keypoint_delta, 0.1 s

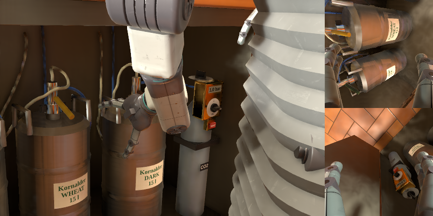R 304 83 1046, 0 100 0, -100 0 7, 126, tips 0 -75 146, 12 74 147, -12 74 147. L -108 332 931, -56 62 54, 45 78 -43, 126, tips 0 75 145, 12 -74 147, -12 -74 146. Camera 881, 2 28 96, 100 -5 0

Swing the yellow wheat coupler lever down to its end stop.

done
